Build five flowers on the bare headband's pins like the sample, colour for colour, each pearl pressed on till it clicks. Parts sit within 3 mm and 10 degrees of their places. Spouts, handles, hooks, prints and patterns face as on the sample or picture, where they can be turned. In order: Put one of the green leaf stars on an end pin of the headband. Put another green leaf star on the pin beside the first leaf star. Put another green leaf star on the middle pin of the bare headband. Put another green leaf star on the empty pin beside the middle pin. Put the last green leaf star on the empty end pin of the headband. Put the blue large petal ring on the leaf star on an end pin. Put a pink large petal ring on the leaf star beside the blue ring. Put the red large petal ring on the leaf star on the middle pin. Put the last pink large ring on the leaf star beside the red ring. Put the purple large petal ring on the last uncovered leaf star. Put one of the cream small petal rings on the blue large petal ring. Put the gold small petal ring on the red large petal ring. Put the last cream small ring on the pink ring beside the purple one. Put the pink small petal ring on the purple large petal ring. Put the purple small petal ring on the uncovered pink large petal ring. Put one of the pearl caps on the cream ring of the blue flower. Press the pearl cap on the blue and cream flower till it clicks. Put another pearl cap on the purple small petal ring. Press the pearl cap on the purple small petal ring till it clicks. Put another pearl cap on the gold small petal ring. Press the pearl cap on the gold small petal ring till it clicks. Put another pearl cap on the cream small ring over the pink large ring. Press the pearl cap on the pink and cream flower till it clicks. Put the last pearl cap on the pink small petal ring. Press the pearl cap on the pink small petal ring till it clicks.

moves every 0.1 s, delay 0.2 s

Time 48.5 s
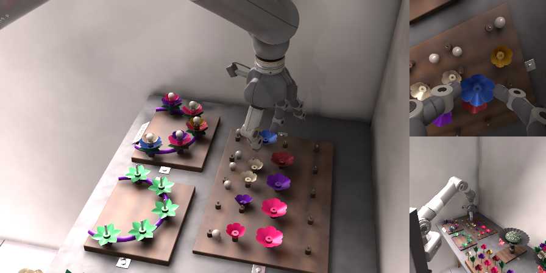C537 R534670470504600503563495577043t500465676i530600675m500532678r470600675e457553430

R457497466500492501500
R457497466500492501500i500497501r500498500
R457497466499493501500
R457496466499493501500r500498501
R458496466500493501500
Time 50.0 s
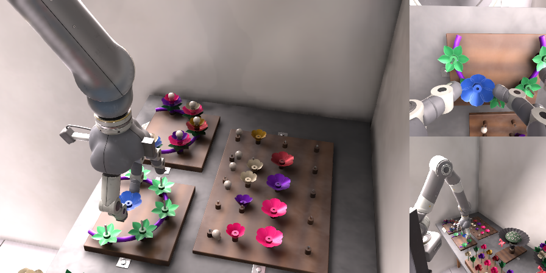C537 R463664415502600504527495596043t500465676i530595676m500532678r470595676e410513400

R490506491
hold
R499500500
hold
hold
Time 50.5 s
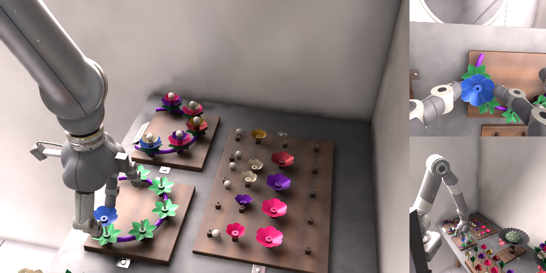C537 R454666409501600505524495597043t500465676i530595676m500532678r470595676e404512397

R500503500
R500507500
R500508500
R500507500
R500510500
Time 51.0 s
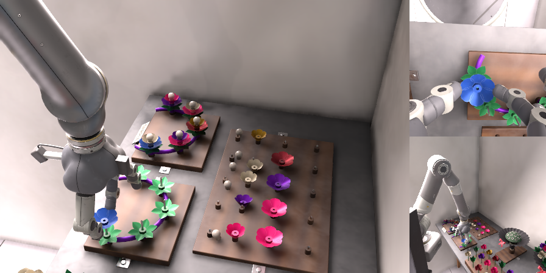C537 R454668409501600504524495597043t500465676i530595676m500532678r470595676e406512397

R500515500
R500511500
hold
hold
R500500500
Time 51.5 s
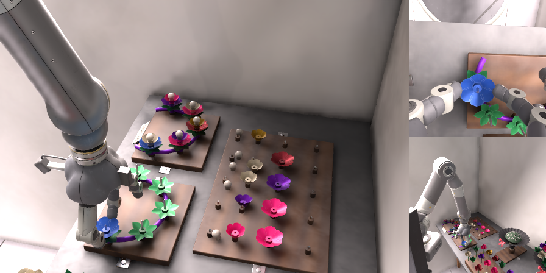C537 R455674409501600505524495597043t500465676i530595676m500532678r470595676e412515395

Rt500505499m500493499
R500502500t500502500m500497500
R500503500t500499500m500501500
Rt500498500m500502500
Rt500497500m500503500
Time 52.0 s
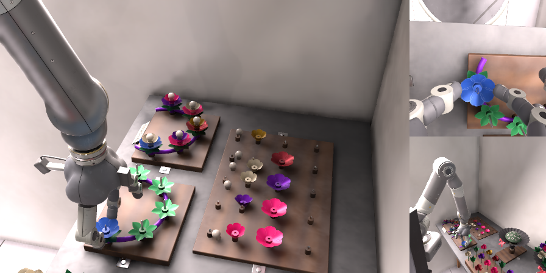C537 R454674409501600504524495597044t500465676i530595676m500533678r470595676e413516395

Rt500495500m500504500
Rt500490500i500514493m500510500r500513493
R500494500t500491500i500520489m500509500r500520488
R502487500i500519488m500507500r500520487
R512487500500498500500i500515489r500515489
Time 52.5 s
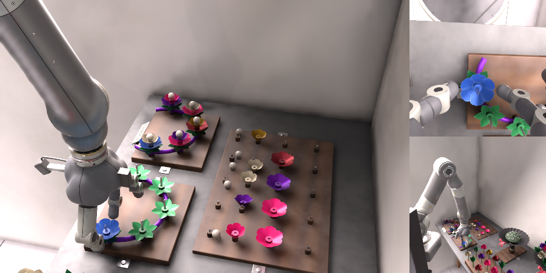C537 R455674409501600504524495597059t500458676i530602673m500540678r470602673e413516395

R525492500500497500500i500511491r500511492
R538498500500494501500i500508494
R546502500500491501500r500504497
R550504500500490500500
R551505499500490499500
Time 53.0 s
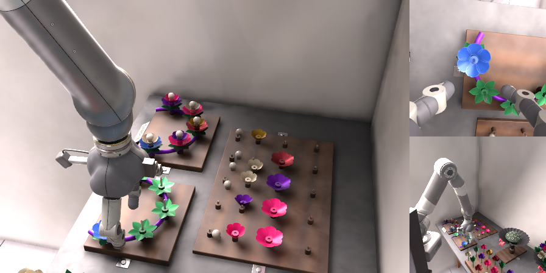C537 R467670409500600504517496598068t500454676i530624658m500545678r470623658e414516394

R551505499500489499500
R551504500500489499500r500501499
R551504500500490499500i500500499
R550504500500490499500
R550505499500489499500i500501499
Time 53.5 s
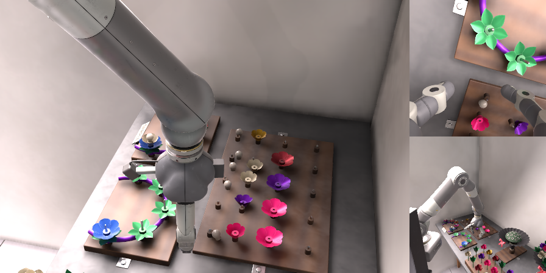C537 R495672408499600505497495600068t500453676i530624658m500545678r470624658e430529388

R550505500500489499500
R549504500499490499500
R546504500499491499500r500502498
R536508500500494499500
R523511499500497499500
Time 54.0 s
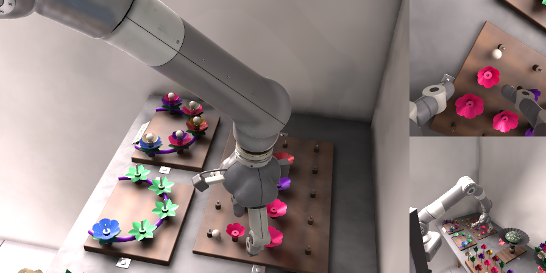C537 R523675407498600504477496597068t500453676i530625657m500545678r470623658e445545387

R511507499
R503502500
hold
hold
R500503500t500503500m500497500r500502498
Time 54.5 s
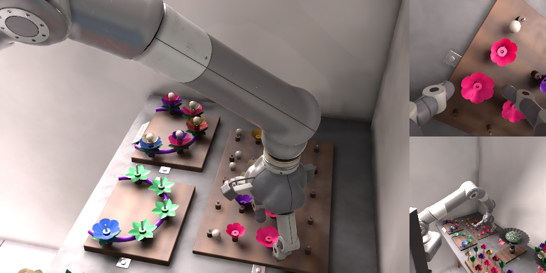C537 R531678407499600504472496596068t500453676i530625657m500545678r470623659e452554388

R500505500t500512500m500488500
R500504500t500512500m500488500
Rt500512500m500488500
Rt500503499i500499501m500495499r500502498
Rt500506499i500493506m500491498r500499501
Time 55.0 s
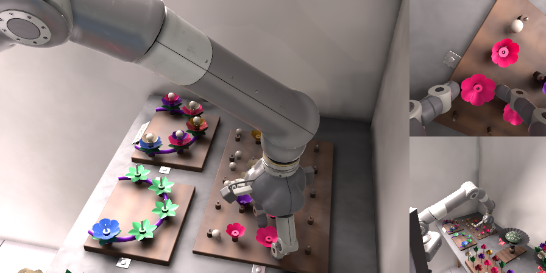C537 R532680407499600504473496596048t500463676i530625657m500534678r470622659e452555388

Rm500490497r500494505
R500499500t500507499i500492506r500491507
R500492500i500492506r500491507e498498497
R497485501i500492506r500493505
R483484501500503500500i500492505r500494504
